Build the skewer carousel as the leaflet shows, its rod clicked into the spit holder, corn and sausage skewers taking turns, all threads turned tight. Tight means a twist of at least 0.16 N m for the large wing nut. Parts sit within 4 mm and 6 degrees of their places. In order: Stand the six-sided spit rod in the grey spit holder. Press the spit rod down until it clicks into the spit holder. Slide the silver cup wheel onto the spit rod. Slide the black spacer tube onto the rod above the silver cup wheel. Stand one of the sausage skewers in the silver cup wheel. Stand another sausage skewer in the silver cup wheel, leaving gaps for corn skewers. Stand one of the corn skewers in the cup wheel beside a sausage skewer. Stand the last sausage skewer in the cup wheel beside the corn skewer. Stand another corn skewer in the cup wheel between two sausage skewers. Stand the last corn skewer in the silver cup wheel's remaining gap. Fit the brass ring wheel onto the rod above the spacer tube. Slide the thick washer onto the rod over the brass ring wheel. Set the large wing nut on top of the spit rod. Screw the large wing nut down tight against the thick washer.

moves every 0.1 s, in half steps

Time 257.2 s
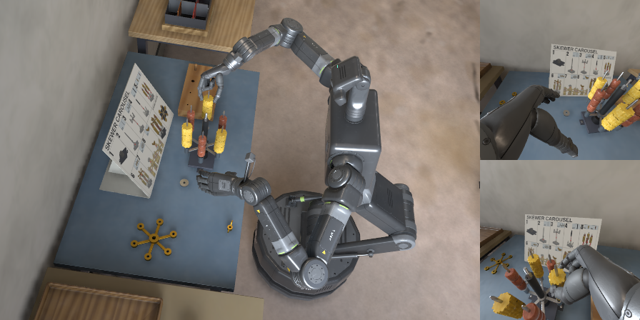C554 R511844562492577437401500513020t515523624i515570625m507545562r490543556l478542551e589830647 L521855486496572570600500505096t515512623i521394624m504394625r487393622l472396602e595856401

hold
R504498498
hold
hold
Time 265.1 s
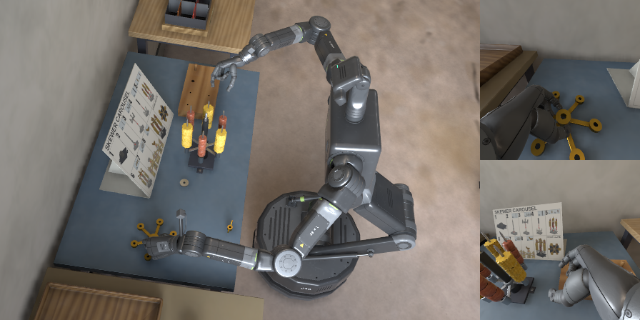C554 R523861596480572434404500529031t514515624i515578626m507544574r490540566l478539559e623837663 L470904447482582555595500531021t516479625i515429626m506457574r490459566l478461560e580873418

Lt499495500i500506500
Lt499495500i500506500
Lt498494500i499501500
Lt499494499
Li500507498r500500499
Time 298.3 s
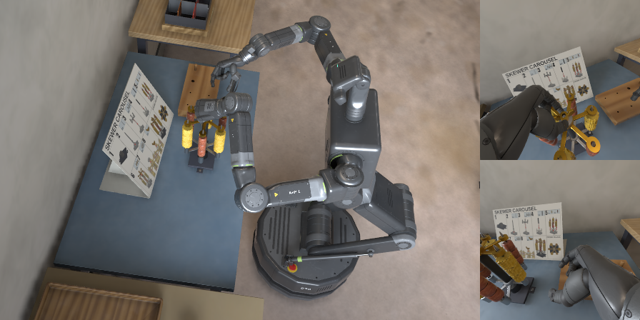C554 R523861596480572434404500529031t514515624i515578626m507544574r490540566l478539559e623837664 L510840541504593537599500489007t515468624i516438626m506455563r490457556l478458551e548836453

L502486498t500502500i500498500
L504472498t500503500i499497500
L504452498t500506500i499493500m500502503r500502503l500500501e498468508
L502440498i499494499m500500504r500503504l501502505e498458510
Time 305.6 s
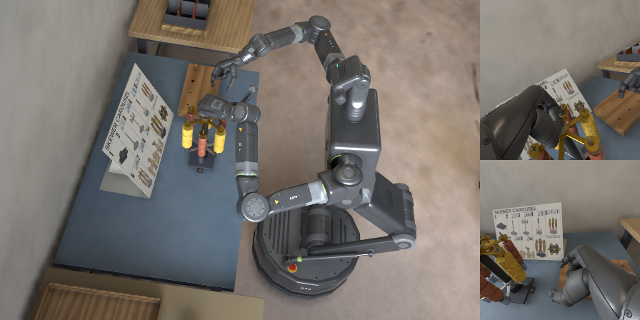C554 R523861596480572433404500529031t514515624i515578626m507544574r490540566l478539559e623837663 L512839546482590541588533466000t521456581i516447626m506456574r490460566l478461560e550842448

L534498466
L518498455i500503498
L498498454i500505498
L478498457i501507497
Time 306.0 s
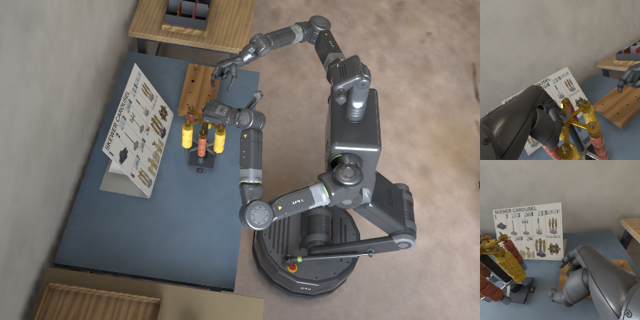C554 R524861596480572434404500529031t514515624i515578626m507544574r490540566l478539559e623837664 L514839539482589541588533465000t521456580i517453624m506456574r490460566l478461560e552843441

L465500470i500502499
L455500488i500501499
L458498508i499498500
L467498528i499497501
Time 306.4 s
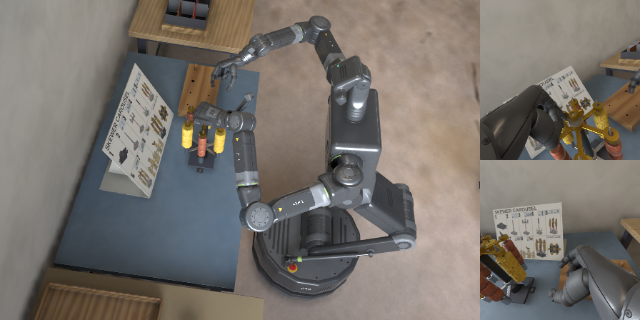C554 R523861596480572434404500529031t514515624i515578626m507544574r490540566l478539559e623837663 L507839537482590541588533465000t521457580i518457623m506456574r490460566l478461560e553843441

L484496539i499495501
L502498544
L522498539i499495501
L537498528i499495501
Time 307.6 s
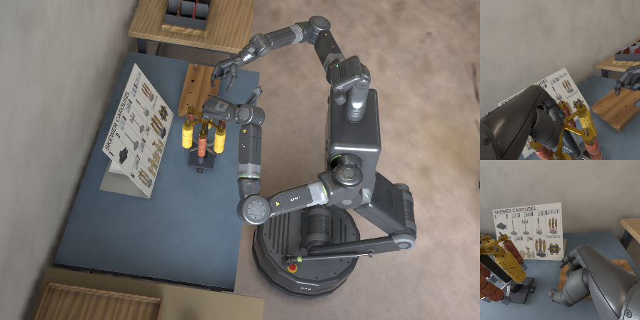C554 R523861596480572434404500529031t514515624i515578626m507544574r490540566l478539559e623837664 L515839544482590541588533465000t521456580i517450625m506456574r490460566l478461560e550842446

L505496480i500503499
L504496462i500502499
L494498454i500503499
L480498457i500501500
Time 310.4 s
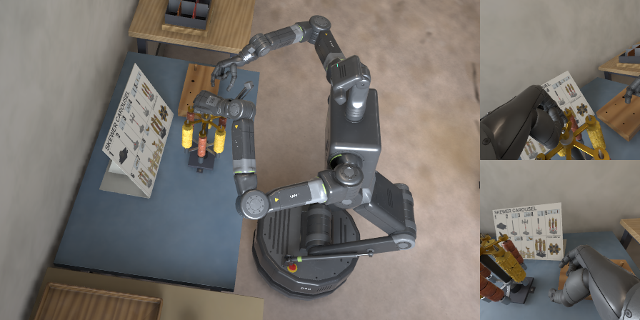C554 R524861596480572434404500529031t514515624i515578626m507544574r490540566l478539559e623837664 L507835546482590541588533465000t521456580i519462620m506456574r490460566l478461560e549840449

L503474476504496496500i500498501
L502494452510492492500i498491505
L504502424515488485500i498491505
L507500400519484483500i498493503
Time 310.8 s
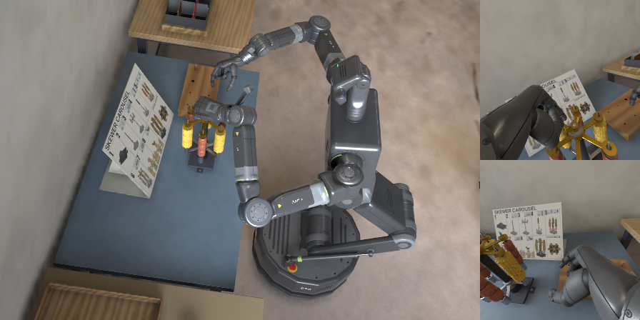C554 R523861596480572433404500529031t514515624i515578626m507544574r490540566l478539559e623837663 L507833535486588546592529473000t521456580i518455624m506456574r490460566l478461560e551840443

L511500389521482479500i499496501e542518414
L511500387521482477500e550514412
L509500387521482477500
L509500387521482479500
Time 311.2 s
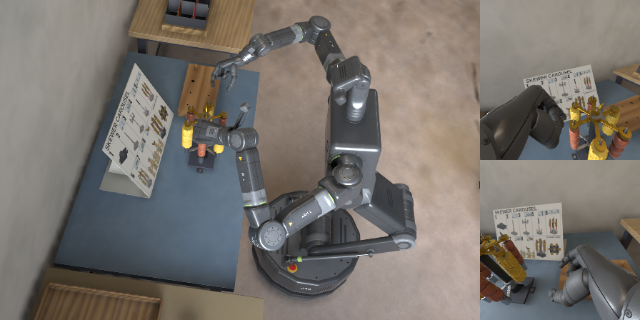C554 R523861596480572434404500529031t514515624i515578626m507544574r490540566l478539559e623837664 L509833514492582557598518489000t521456580i518454624m506456574r490460566l478461560e561844426

L511502385521482479500i500498501
L511500391521484479500
L509500395519484479500
L506500416515486483500
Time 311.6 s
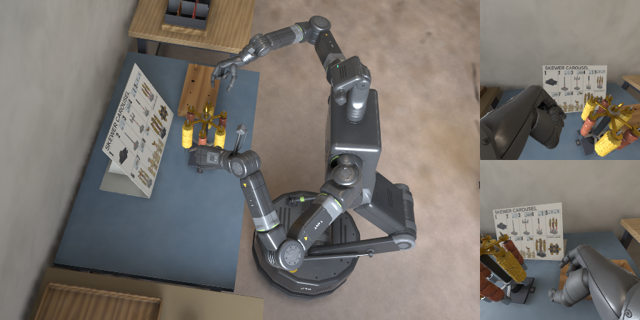C554 R523861596480572434404500529031t514515624i515578626m507544574r490540566l478539559e623837663 L510833496495575566600506500000t521456580i518452624m506456574r490460566l478461560e574846412

L505500440511490487500
L505500468506494492500
L503498486
hold
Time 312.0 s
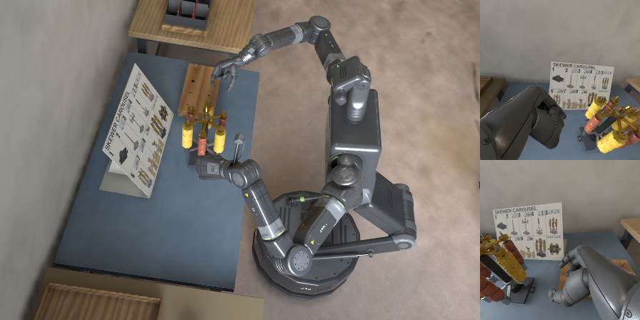C554 R523861596480572434404500529031t514515624i515578626m507544574r490540566l478539559e623837663 L511833487496572570600500506000t521456580i518452625m506456574r490460566l478461560e579846407

hold
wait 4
L502498502
hold
hold
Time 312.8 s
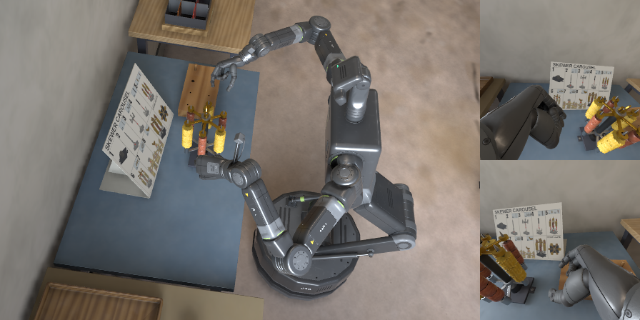C554 R523861596480572434404500529031t514515624i515578626m507544574r490540566l478539559e623837663 L511833488496572569600500506000t521456580i518452625m506456574r490460566l478461560e579846407

hold
L502498500t500500502i499497501m500500501
Lt499502518i499483504m500499512r500501505l500500501
Lt497519538i500466504m499490531r499499525l500502514
Lt495542541i502456501m498462546r497473550l498490538
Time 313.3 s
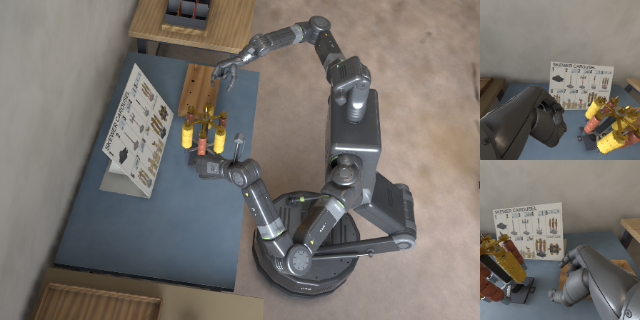C554 R523861596480572434404500529031t514515624i515578626m507544574r490540566l478539559e623837663 L511833488496572569600500506006t519463608i517431629m505453596r490462582l478463568e579846408

Lt495553525i504461497m498441538r497445550l495457546
Lt497539508i502472496m499455520r498436529l494435528
Lt499520499i503484496m500473503r500462507l496448507
Lt500508498m500488499r500482498l499474494
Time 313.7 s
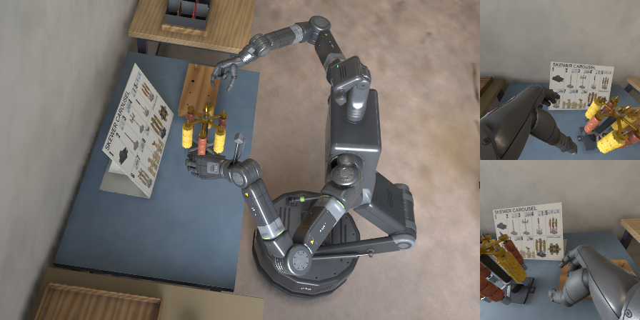C554 R523861596480572434404500529031t514515624i515578626m507544574r490540566l478539559e623837663 L511833488496572569600500506096t515510624i520397625m504400625r487400623l472403606e579846408

Lt500503499r500492499l500490495
Lr500494499
Li500499500m500499500l500498499
Ll500499500
hold
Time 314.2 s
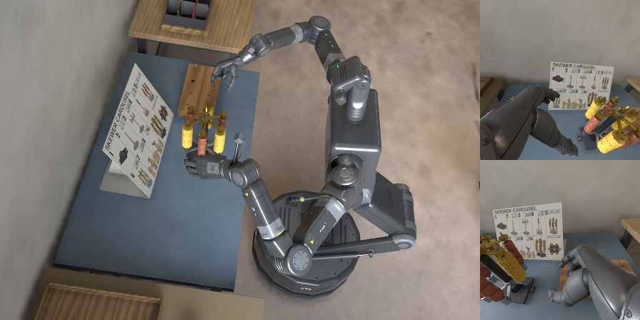C554 R523861596480572434404500529031t514515624i515578626m507544574r490540566l478539559e623837663 L511833488496572569600500506096t515512623i521394624m504394625r487393621l472396602e579846408

hold
hold
hold
hold
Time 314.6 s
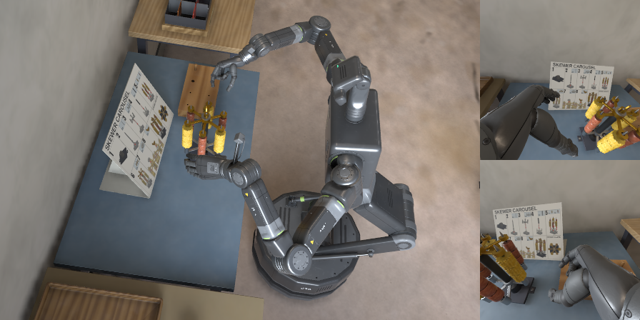C554 R523861596480572434404500529031t514515624i515578626m507544574r490540566l478539559e623837663 L511833488496572569600500506096t515512623i521394624m504394625r487393621l472397603e579846408

hold
hold
hold
hold
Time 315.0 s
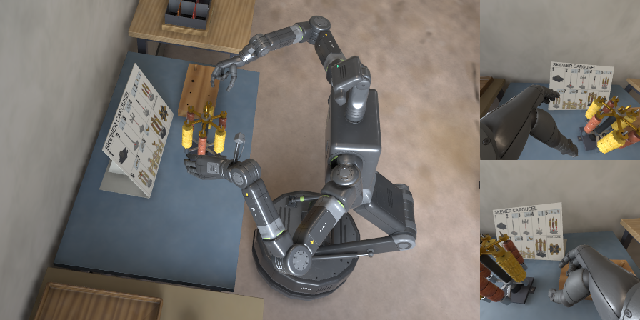C554 R523861596480572434404500529031t514515624i515578626m507544574r490540566l478539559e623837663 L511833488496572569600500506096t515512623i521394624m504394625r487393621l472397603e579846408

done
